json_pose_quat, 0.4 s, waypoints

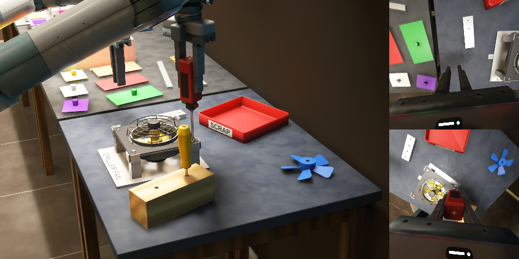R 610 -78 229, 0 0 -100, 46 -89 0, 42. L 517 298 129, 0 0 -100, 12 -99 0, 22. Base. Camera 139 -1435 777, 30 86 -42, 94 -35 -3
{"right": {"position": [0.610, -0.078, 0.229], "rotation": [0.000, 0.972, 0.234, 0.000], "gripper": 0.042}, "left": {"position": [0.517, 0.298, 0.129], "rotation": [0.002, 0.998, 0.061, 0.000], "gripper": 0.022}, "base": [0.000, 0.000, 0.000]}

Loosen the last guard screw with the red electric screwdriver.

{"right": {"position": [0.610, -0.079, 0.222], "rotation": [0.000, 0.972, 0.234, 0.002], "gripper": 0.031}}
